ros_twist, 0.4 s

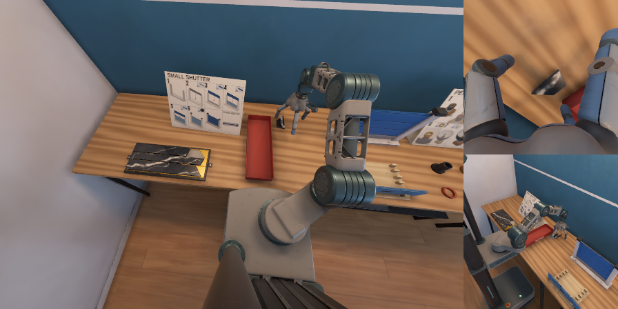R 642 -112 828, 2 1 -100, -3 100 1, 134, tips 0 -76 158, 124 0 138, 0 77 158, -124 0 138. Base. Head 6 63. Camera 3 169 1534, 45 4 -89, 10 -100 0

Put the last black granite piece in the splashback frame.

twist: {linear: {x: 0.001, y: -0.001, z: -0.006}, angular: {x: 0.00, y: 0.05, z: -0.01}}
gripper: {position: 0.134}
thumb: {thumb_x: 0.000, thumb_y: 0.000, thumb_z: 0.000}
index: {index_x: 0.000, index_y: 0.000, index_z: 0.000}
middle: {middle_x: 0.000, middle_y: 0.000, middle_z: 0.000}
ring: {ring_x: 0.000, ring_y: 0.000, ring_z: 0.000}
cmd_vel: {linear: {x: 0.000, y: 0.000}, angular: {z: 0.000}}
head: {pan: 0.00, tilt: 0.00}
